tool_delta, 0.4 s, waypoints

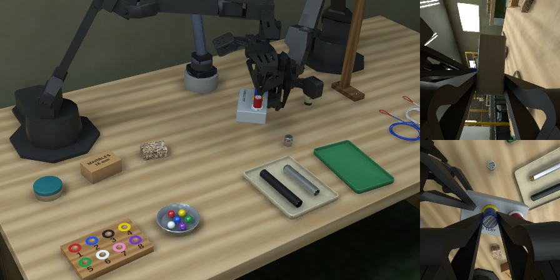R 141 656 1207, -1 100 1, 17 2 -99, 19. L 155 698 1241, -50 2 -87, 0 100 2, 32. Camera 1597, 2 55 83, 100 -4 0

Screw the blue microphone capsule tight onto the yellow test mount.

R500499500500500503515 L500500500500500500496
